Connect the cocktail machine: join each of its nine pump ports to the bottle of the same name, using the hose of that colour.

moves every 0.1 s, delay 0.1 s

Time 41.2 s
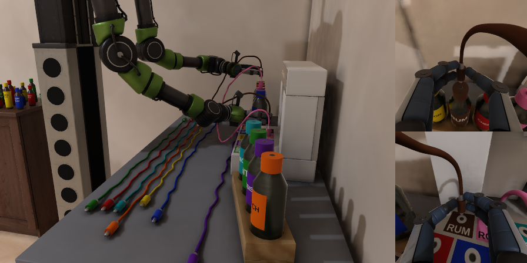C516 R564564520599512503504491400010t500486645i512512646m488514646e443506477 L573533611599511492491507401011t500515645i512487646m488486646e450507585

hold
R499504499 L500503499500500504500
R499508499501500500500t500516493i500488495m500486495 L500506499501500507500t500490497i500508498m500509497
R500511499t500518492i500486494m500484494 L501509500t500488495i500509497m500510496
R500511499 L500510500m500511496
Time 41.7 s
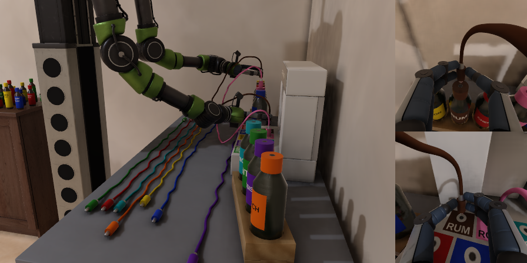C516 R564566520599512503504492400010t500486644i512512646m488514646e444506477 L573534611599514492491507401011t500515645i512488646m488486646e450507586

R500511499 L500512500i500510496
R499513499 L499512499
R499513500 L499512499
R499512499 L498512499
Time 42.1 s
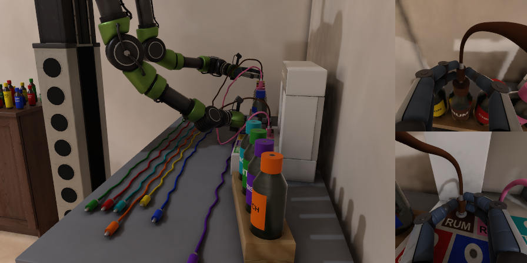C516 R565569520599511503504492400010t500486644i512512646m488514647e447505478 L574537611598516492490508401010t500514644i512488646m488487646e451507586

R499509499 L499509499t500487494i500511495m500512495
R500504499 L499506499t500485494i500513495m500513495
R499502499 L500503499t500483492i500514494m500515493
R499502499 Lm500515494
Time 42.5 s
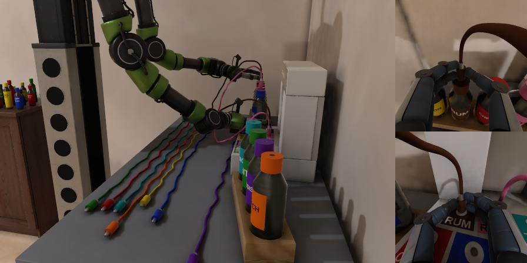C516 R564570520599511503504492400010t500486644i512512646m488514647e451504479 L574538611598516492491508401010t500514644i512488646m488487646e452507587

Lt500482492m500514495
hold
hold
R500512499t500527485i500479490m500477489 L499513499t500474486i500521490m500521490
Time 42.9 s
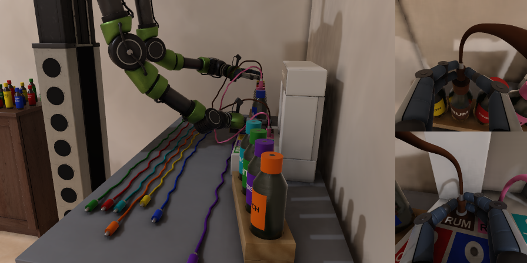C516 R564570520599511503503492400010t500486644i512512646m488514647e450505479 L574538611598516492491508401010t500514644i512488646m488487646e451507586

R500521499t500531481i500475487m500473486 L499521499t500470481i500526487m500525487
R500522499i500474487m500472486 L499523499t500469481
R499520499t500531481 L500522499
R499517498t500530481 Lm500526487
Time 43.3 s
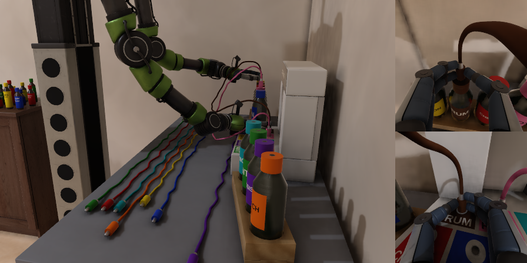C516 R565572520600509503504492400008t500488643i512512646m488514646e455503481 L573539611599514492491508401009t500513643i512487646m488487646e452506587

R499516498 L501519499
R499510498 L501513499
R499504498 L501507499
R499500498 L501503499
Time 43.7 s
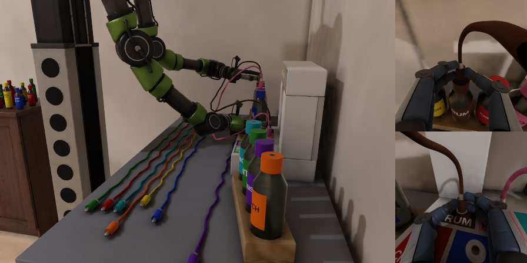C516 R565572520600509503504492400008t500488643i512513646m488514646e457502482 L573539611599513492491509401009t500512643i512487646m488487646e453506587

R499497498 L500500499
R499496498 L500500499
L499500499
R499497499
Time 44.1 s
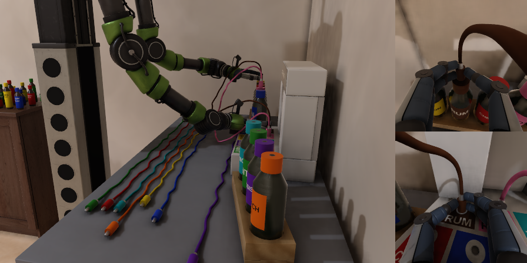C516 R565572520599512502503492400008t500488643i512512646m488514647e451505480 L574539612598516492491508401009t500512643i512487646m488487646e451507586

hold
hold
hold
L499512499
L500522499
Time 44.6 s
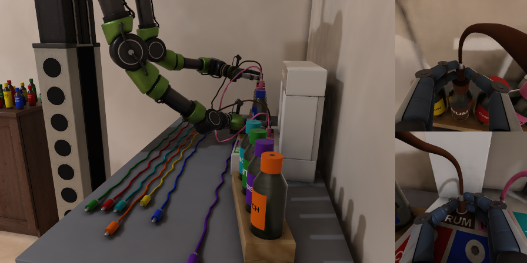C516 R564572520599512502503492400008t500488643i512512646m488514647e450505479 L574539611598516492491508401009t500512643i512487646m488487646e451507586

L500524499
L500523498
L499519499
L497519499
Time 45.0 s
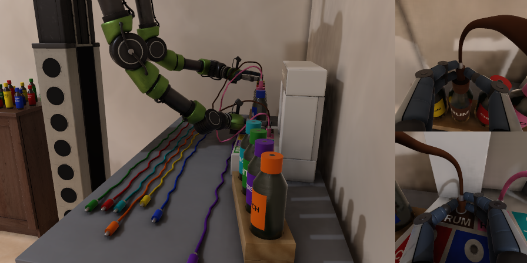C516 R564572520599512502503492400008t500487644i512512646m488513647e451504480 L574540611599514492491509401009t500512643i512487646m488486646e453506587

L496519499
L496519499
hold
L497517499
L498511499
L498504499
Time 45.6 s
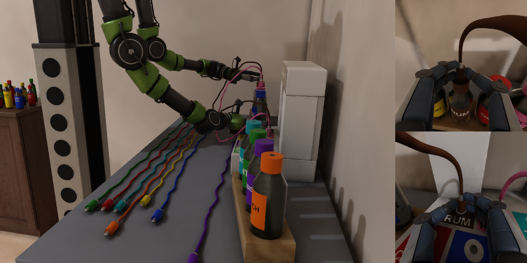C516 R564572520599512502503493400008t500487644i512512646m488513647e451504480 L574540611599513492491509401009t500512643i512487646m488486646e453507587

L498499499
L498497499
L498496499
L498497499499500501500
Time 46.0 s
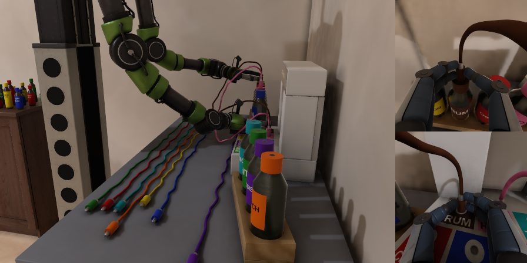C516 R564572520599512502503492400008t500487643i512512646m488513647e450505479 L574540611598516492491508401009t500512643i512487646m488486646e452507587

hold
L498497499
hold
hold
